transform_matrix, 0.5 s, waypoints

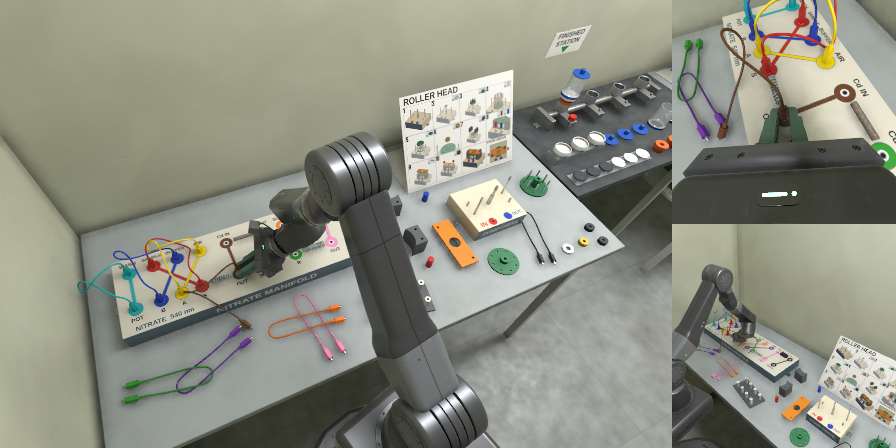R 613 84 76, 34 65 -67, 88 -47 0, 14. Base. Camera 58 265 1009, 45 -40 -80, -61 -79 5
matrix: 0.319 0.883 0.344 0.613 0.594 -0.469 0.654 0.084 0.739 -0.004 -0.674 0.076; gripper: 0.014
base: 0.000 0.000 0.000

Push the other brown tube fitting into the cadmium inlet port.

matrix: 0.318 0.883 0.345 0.606 0.589 -0.469 0.658 0.075 0.743 -0.006 -0.669 0.088; gripper: 0.029
